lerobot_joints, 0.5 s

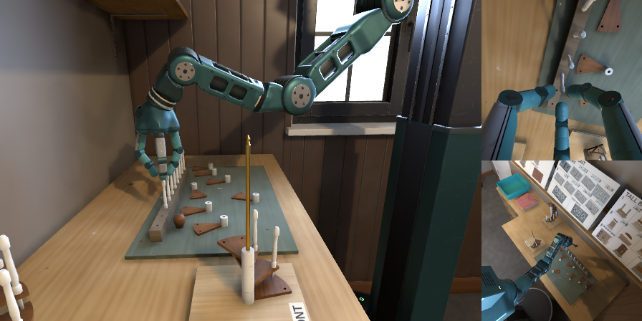R joints -20 44 68 -20 -78 -150, 637 159 130, 0 0 -100, -98 21 0, 19, tips 0 -18 152, 15 9 152, -15 9 152. Torso joints 721. Base. Camera 473 779 337, -3 -96 -28, -100 3 -1
{"j1.pos": -19.6, "j2.pos": 44.1, "j3.pos": 67.9, "j4.pos": -20.5, "j5.pos": -77.6, "j6.pos": -149.8, "grip.pos": 13, "thumb_x.pos": 0.0, "thumb_y.pos": -18.4, "thumb_z.pos": 152.1, "index_x.pos": 15.5, "index_y.pos": 8.9, "index_z.pos": 152.3, "middle_x.pos": -15.3, "middle_y.pos": 8.8, "middle_z.pos": 152.3, "t1.pos": 721.5, "forward.pos": 0.0, "left.pos": 0.0, "turn_left.pos": 0.0}

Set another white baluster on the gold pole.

{"j1.pos": -19.8, "j2.pos": 42.7, "j3.pos": 63.5, "j4.pos": -21.1, "j5.pos": -72.1, "j6.pos": -147.5, "grip.pos": 13, "thumb_x.pos": 0.0, "thumb_y.pos": -18.5, "thumb_z.pos": 152.1, "index_x.pos": 16.3, "index_y.pos": 9.7, "index_z.pos": 152.6, "middle_x.pos": -15.5, "middle_y.pos": 9.2, "middle_z.pos": 152.5, "t1.pos": 721.5, "forward.pos": 0.0, "left.pos": 0.0, "turn_left.pos": 0.0}
